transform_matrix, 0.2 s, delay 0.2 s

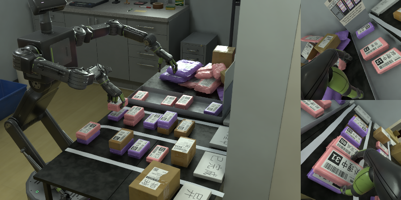R 367 108 95, -2 -1 -100, 100 3 -2, 65, tips 15 7 125, 24 86 125, 6 87 125, -10 43 56, -22 42 51. L 509 503 181, 8 1 -100, -99 -9 -8, 88, tips 15 5 125, 24 -98 126, 7 -98 125, -10 -40 66, -21 -39 59. Base. Camera 1417 -1482 1073, -41 79 -45, 89 45 -2
right matrix: -0.027 0.999 -0.024 0.367 1.000 0.027 -0.005 0.108 -0.004 -0.025 -1.000 0.095; gripper: 0.065; thumb: 0.015 0.007 0.125; index: 0.024 0.086 0.125; middle: 0.006 0.087 0.125; ring: -0.010 0.043 0.056; little: -0.022 0.042 0.051
left matrix: 0.087 -0.993 0.075 0.509 -0.996 -0.086 0.012 0.503 -0.005 -0.076 -0.997 0.181; gripper: 0.088; thumb: 0.015 0.005 0.125; index: 0.024 -0.098 0.126; middle: 0.007 -0.098 0.125; ring: -0.010 -0.040 0.066; little: -0.021 -0.039 0.059
base: 0.000 0.000 0.000

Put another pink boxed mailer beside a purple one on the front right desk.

right matrix: -0.014 0.999 -0.036 0.356 1.000 0.014 -0.001 0.115 -0.001 -0.036 -0.999 0.081; gripper: 0.050; thumb: 0.019 0.042 0.119; index: 0.022 0.067 0.123; middle: 0.006 0.070 0.122; ring: -0.011 0.043 0.056; little: -0.021 0.041 0.052
left matrix: 0.086 -0.993 0.077 0.509 -0.996 -0.086 0.011 0.503 -0.004 -0.078 -0.997 0.182; thumb: 0.015 0.005 0.124
